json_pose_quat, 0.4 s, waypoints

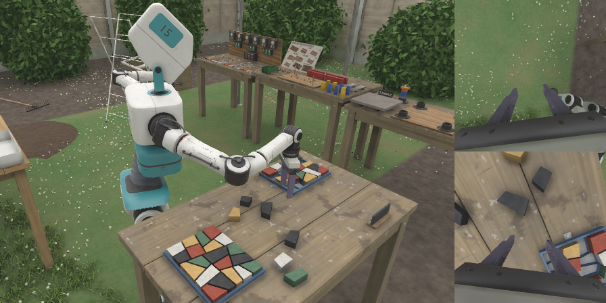R 521 -360 70, 0 0 -100, 21 98 0, 85. L 222 625 70, 1 0 -100, 49 -87 0, 68. Base. Camera -124 -1388 873, 30 83 -47, 94 -34 1
{"right": {"position": [0.521, -0.360, 0.070], "rotation": [0.003, 0.106, 0.994, -0.001], "gripper": 0.085}, "left": {"position": [0.222, 0.625, 0.070], "rotation": [0.000, -0.968, -0.252, -0.003], "gripper": 0.068}, "base": [0.000, 0.000, 0.000]}

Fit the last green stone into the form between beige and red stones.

{"right": {"position": [0.464, -0.492, 0.070], "rotation": [0.000, 0.284, 0.959, 0.000]}}
